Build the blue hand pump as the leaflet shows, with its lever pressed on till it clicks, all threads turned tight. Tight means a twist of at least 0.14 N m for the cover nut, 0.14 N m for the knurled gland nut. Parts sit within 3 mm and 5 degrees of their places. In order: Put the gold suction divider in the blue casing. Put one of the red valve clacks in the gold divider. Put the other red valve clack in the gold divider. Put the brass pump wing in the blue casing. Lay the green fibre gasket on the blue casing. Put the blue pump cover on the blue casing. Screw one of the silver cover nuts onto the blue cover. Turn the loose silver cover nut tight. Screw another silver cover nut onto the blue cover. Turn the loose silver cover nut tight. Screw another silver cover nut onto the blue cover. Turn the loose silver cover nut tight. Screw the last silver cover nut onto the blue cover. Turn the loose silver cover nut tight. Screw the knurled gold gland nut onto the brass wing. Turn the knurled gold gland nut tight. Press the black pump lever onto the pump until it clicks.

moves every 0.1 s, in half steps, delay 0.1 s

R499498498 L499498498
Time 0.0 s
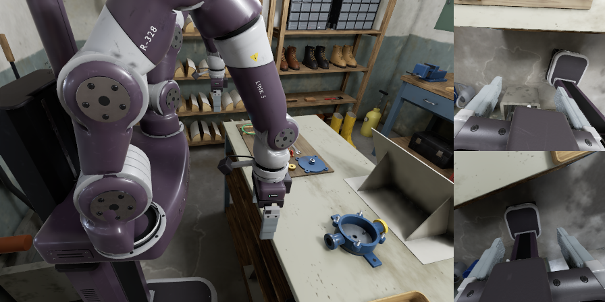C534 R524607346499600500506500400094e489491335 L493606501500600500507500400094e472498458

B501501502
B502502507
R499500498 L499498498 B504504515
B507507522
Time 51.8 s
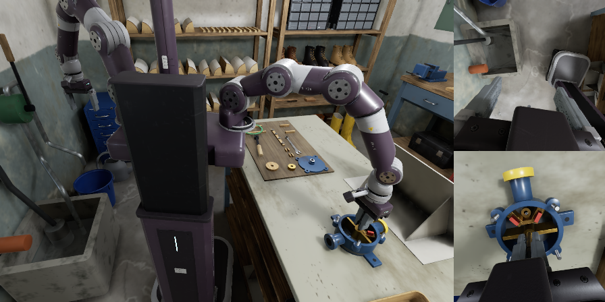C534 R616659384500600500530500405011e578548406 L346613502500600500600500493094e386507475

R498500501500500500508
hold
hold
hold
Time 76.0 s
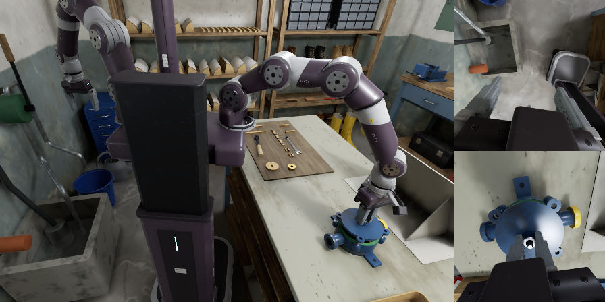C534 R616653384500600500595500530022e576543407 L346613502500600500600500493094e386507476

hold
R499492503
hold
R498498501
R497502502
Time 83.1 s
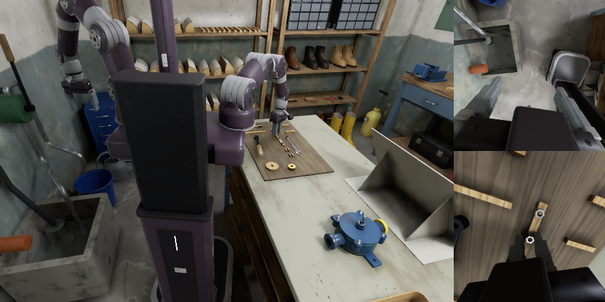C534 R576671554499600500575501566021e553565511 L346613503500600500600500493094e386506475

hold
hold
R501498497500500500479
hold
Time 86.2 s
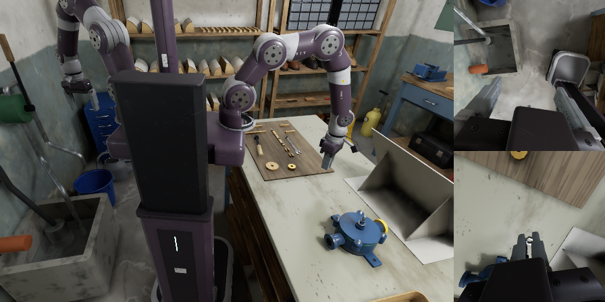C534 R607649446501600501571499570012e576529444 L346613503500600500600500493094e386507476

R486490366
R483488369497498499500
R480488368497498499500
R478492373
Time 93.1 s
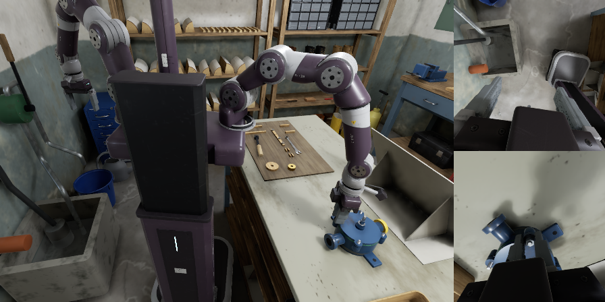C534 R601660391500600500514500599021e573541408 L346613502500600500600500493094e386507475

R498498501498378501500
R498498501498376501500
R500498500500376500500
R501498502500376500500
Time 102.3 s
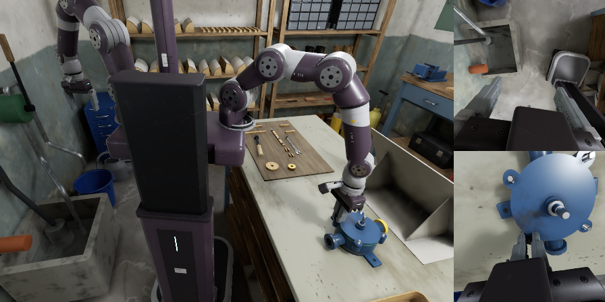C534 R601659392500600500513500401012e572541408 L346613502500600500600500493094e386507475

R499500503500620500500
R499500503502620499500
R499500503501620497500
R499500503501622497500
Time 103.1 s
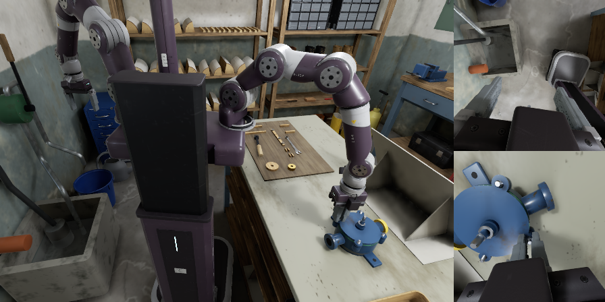C534 R601660391499600500400499505012e573541408 L346613502500600500600500493094e386507475

R499500503501620497500
R499500503502620499500
R499500503500620500500
R499500503500622500500
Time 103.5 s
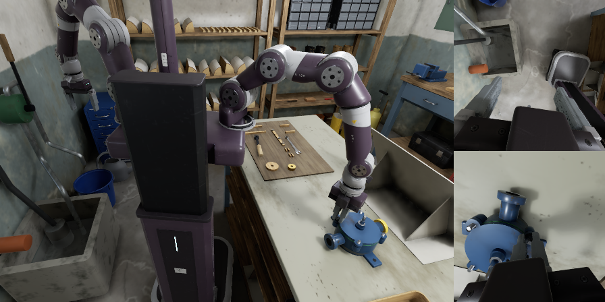C534 R601660391500600500439500580012e573541408 L346613502500600500600500493094e386507475

R499500503500620500500
R501500502502612499500
R501500502500572500500
R501500502500530500500
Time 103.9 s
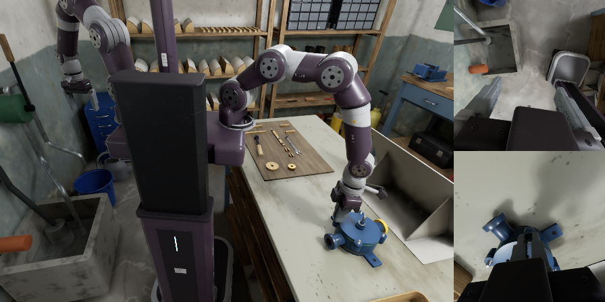C534 R601660392500600500520500598012e573541408 L346613502500600500600500493094e386507475

hold
hold
R501500502499484498510
R501500502499466498509
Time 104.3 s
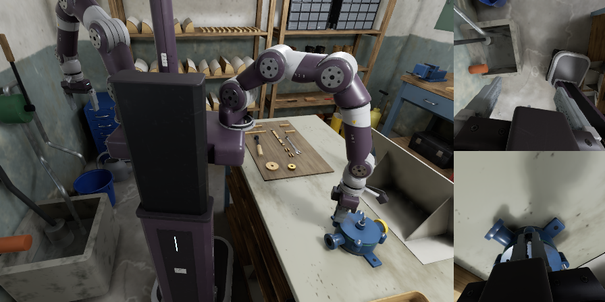C534 R601660392500600500533500594012e573541408 L346613502500600500600500493094e386507475

R501498502500442500500
R500498500500422500500
R498498501500402500500
R498498501498386501500
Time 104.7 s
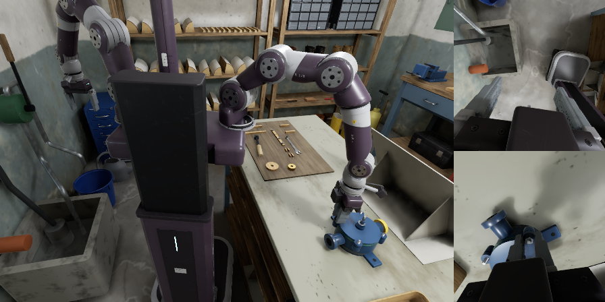C534 R601660392500600500495500600021e573541408 L346613502500600500600500493094e386507475

R498498501498378501500
R500500500500376500500
R500500500500376500500
R501498502498376501500
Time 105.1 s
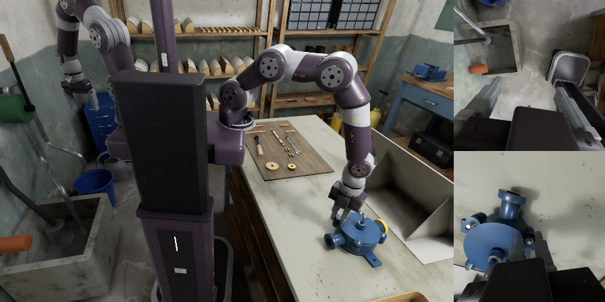C534 R601660392500600500421500562021e573541408 L346613502500600500600500493094e386507475

R499498503498376501500
R498498501499376503500
R498500501501376502500
R500500500500376500500
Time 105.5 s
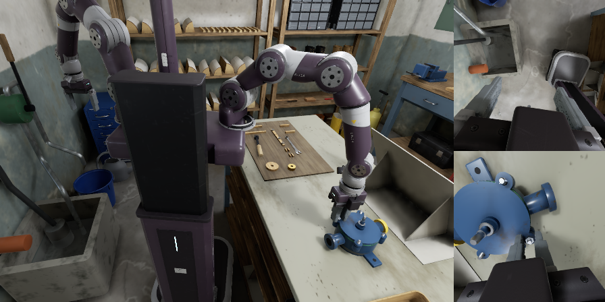C534 R601660392500600500403500477021e573541408 L346613502500600500600500493094e386507475

R500498500500374500500
R499498503498384501500
R499498503498424501500
hold
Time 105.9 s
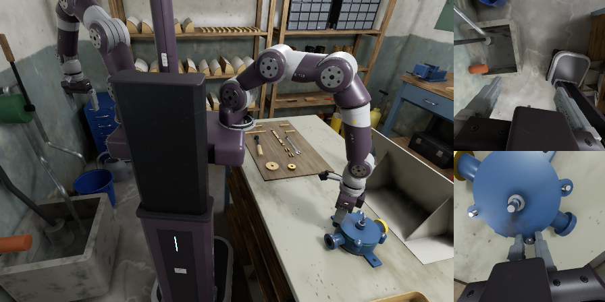C534 R601660392500600500456500410021e573541408 L346613502500600500600500493094e386507475

hold
R500500500500500500500
hold
hold
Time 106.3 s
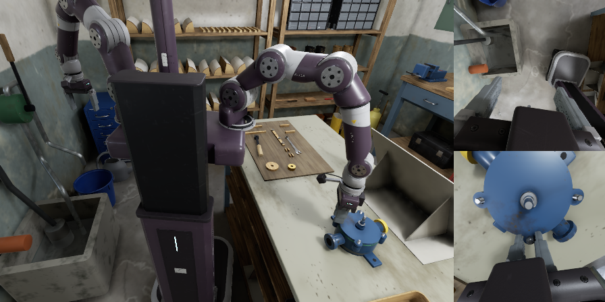C534 R601660392500600500468500405021e573541408 L346613502500600500600500493094e386507475

R498498501500548500479
R498498501500594500500
R499498503500616500500
R499498503502616499500
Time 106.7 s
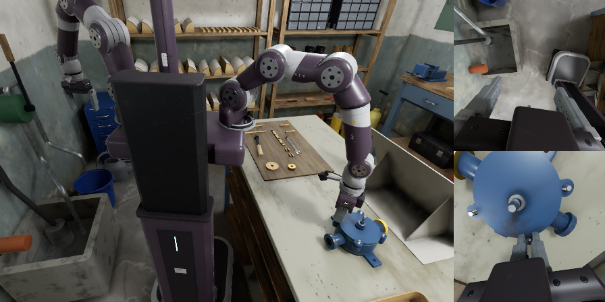C534 R601660391500600500440500420012e573541408 L346613502500600500600500493094e386507475

R499498503501618497500
R499498503499618498500
R499498503500616500500
R499498503502616499500
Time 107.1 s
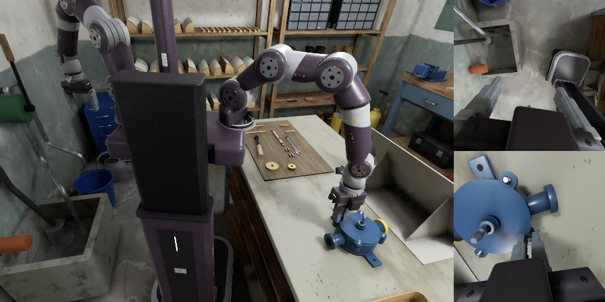C534 R601660391500600500400500493012e573541408 L346613502500600500600500493094e386507475

R499498503501616497500
R499498503501616497500
R499498503502616499500
R499498503500608500500
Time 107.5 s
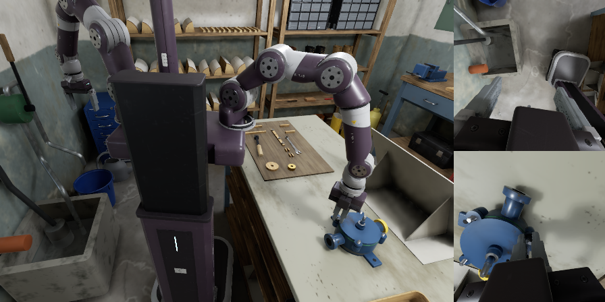C534 R601660392500600500428500570012e573541408 L346613502500600500600500493094e386507475

R499498503500570500500
hold
hold
hold
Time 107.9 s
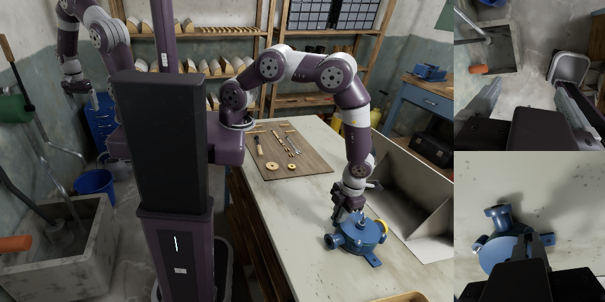C534 R601660392500600500472500596012e573541408 L346613502500600500600500493094e386507475

R499498503500502500510
R499498503500502500509
hold
hold
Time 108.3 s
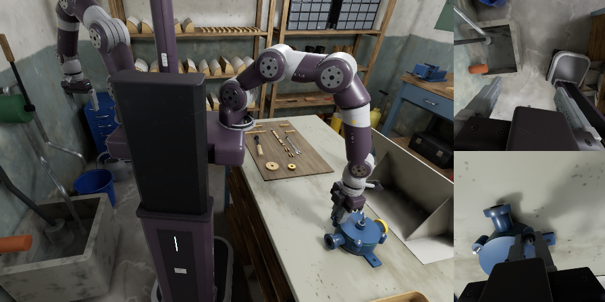C534 R601660392500600500473500596021e573541408 L346613502500600500600500493094e386507475

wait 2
R500488500
R499472503500498500500
R501450509500496500500
R504440526500492500500
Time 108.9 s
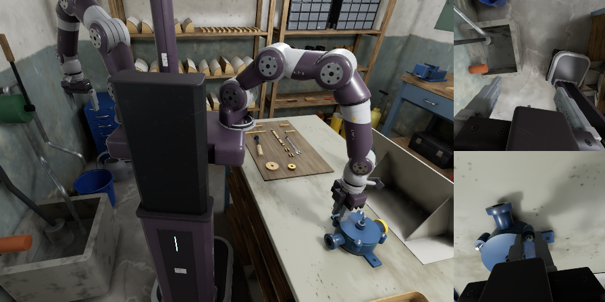C534 R601656392500600500472500596021e572539409 L346613502500600500600500493094e386507475

R510454564500478500500
R516476605500462500500
R520496628500454500500
R523504633500452500500
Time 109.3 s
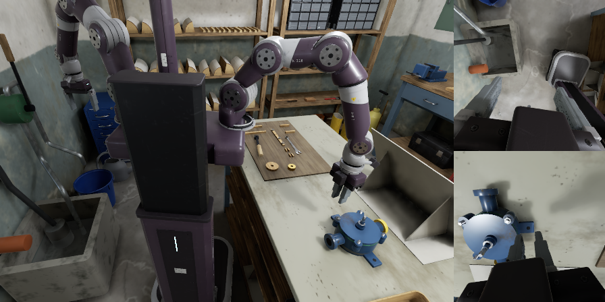C534 R603648407500600499454501589021e572531418 L346613502500600500600500493094e386507475

R519508635501450502500
R517508634503450501500
R512508635503450501500
R505508634503450501500
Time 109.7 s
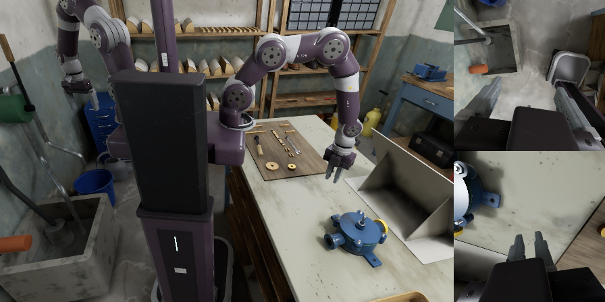C534 R607650434500600499426500568021e576530435 L346613503500600500600500493094e386507475

R497508636502450499500
R492508635502450499500
R483508633503448501500
R476508633503448501500
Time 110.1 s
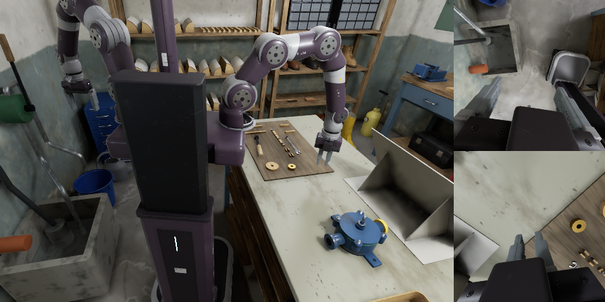C534 R606652462500600498407501537021e577532454 L346613503500600500600500493094e386507475

R469508632503450501500
R461508630503450501500
R455508629503450501500
R454506627503450501500
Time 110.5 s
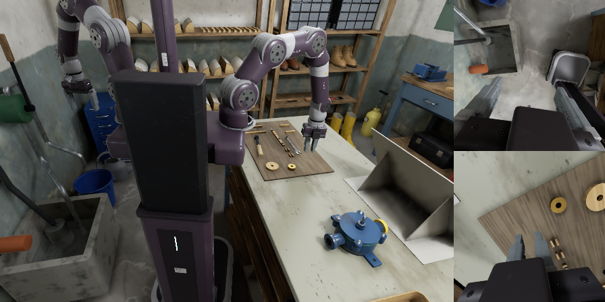C534 R600653485500600498400500506021e573534472 L346613503500600500600500493094e386507475

R453506625503450501500
R453506625503450501500
R452508626503450501500
R451508625503450501500
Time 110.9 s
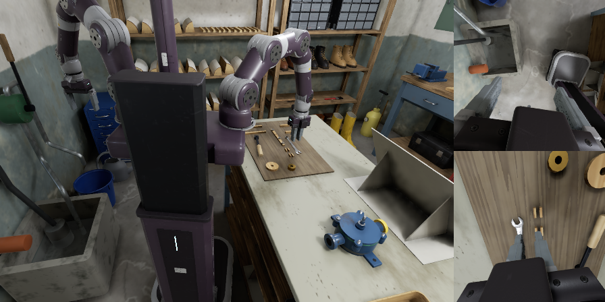C534 R590655514500600498406500467021e565537488 L346613503500600500600500493094e386507475

R454510618503452501500
R458514606503456501500
R469526581503468501500
R479540552503480501500
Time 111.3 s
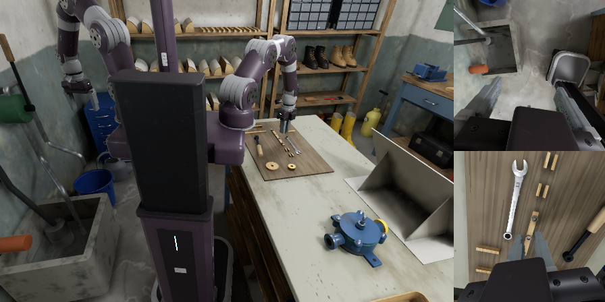C534 R581658538500600499422499438021e557545502 L346613503500600500600500493094e386507475

R489548525503490501500
R496544509503494501500
R499528503
R500510500
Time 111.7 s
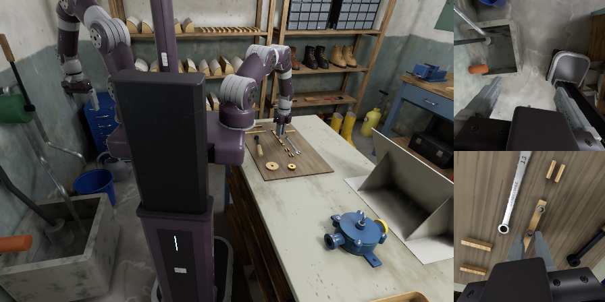C534 R579667543500600499426499432021e556554507 L346613503500600500600500493094e386507475

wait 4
R501498497
hold
hold
R501498497
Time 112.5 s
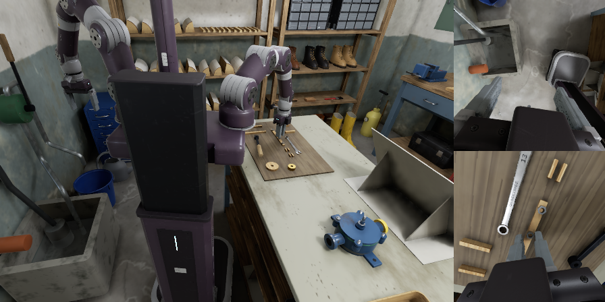C534 R579668543500600500426500432021e556555507 L346613503500600500600500493094e386507475

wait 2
R499508498500502500500 Le507508496
R498516497
R500520496
R501516497
